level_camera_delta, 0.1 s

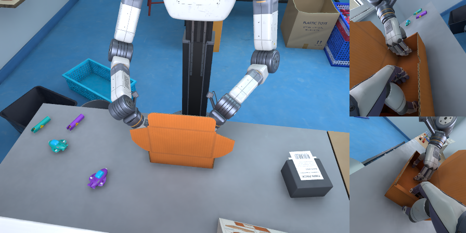R -94 827 623, -3 100 0, 99 3 -14, 4, tips 16 38 123, 22 57 124, 4 58 124, -13 58 122, -27 58 109. L 73 832 611, 0 100 -1, 94 1 34, 63, tips 17 -8 124, 21 -86 125, 4 -84 125, -13 -87 122, -27 -89 109. Base. Camera 1608, -1 74 68, 100 1 0

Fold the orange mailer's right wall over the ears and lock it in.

R500500499500500498496t502520491i499490496m501496498r501495498l500499500 L502507500501500499500t498499500i500501500m499499500r500500500l500500500
